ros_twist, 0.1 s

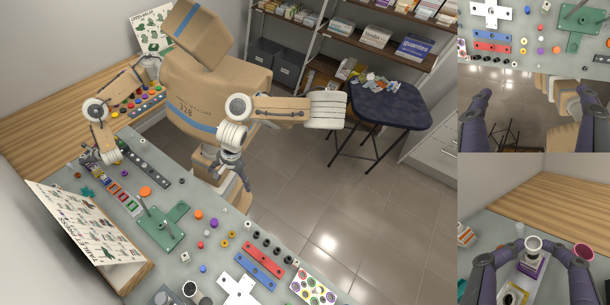R 387 -537 99, 20 -85 -49, -97 -25 3, 21, tips 0 -20 145, 0 18 146. L 288 244 395, 0 0 -100, 0 -100 0, 126, tips 0 75 146, 0 -74 147. Base. Camera 653 414 1081, -54 -26 -80, -48 87 4

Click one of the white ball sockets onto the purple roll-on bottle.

right_twist: {linear: {x: -0.002, y: -0.001, z: -0.017}, angular: {x: 0.00, y: 0.00, z: 0.00}}
right_gripper: {position: 0.006}
right_thumb: {thumb_x: 0.000, thumb_y: 0.000, thumb_z: 0.000}
right_index: {index_x: 0.000, index_y: 0.000, index_z: 0.000}
left_twist: {linear: {x: 0.000, y: 0.000, z: 0.000}, angular: {x: 0.00, y: 0.00, z: 0.00}}
left_gripper: {position: 0.126}
left_thumb: {thumb_x: 0.000, thumb_y: 0.000, thumb_z: 0.000}
left_index: {index_x: 0.000, index_y: 0.000, index_z: 0.000}
cmd_vel: {linear: {x: 0.000, y: 0.000}, angular: {z: 0.00}}
